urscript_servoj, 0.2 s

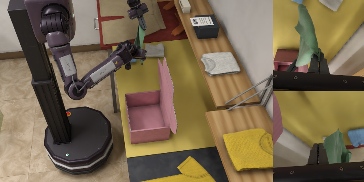R joints 7 29 -23 113 -51 -48 25, 491 -72 226, 51 40 -76, -82 49 -29, 2. L joints 85 50 -91 110 -59 -11 71, 521 99 321, 33 -34 -88, 93 28 23, 2. Torso joints 908. Base. Camera 287 -1337 1397, 8 66 -75, 99 -14 -1
servoj([0.1144, 0.5104, -0.4073, 1.9717, -0.8838, -0.8355, 0.4320]) # right
rq_move(251) # right
servoj([1.4847, 0.8654, -1.5846, 1.9219, -1.0318, -0.1897, 1.2311]) # left
rq_move(251) # left
set_torso([0.908])
set_base([0.000, 0.000, 0.0000])

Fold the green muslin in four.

servoj([0.1600, 0.5172, -0.3897, 2.0109, -1.0116, -0.9124, 0.5069]) # right
rq_move(255) # right
servoj([1.4696, 0.8809, -1.6054, 1.9447, -1.0193, -0.2047, 1.1529]) # left
rq_move(255) # left
set_base([0.000, 0.000, 0.0004])
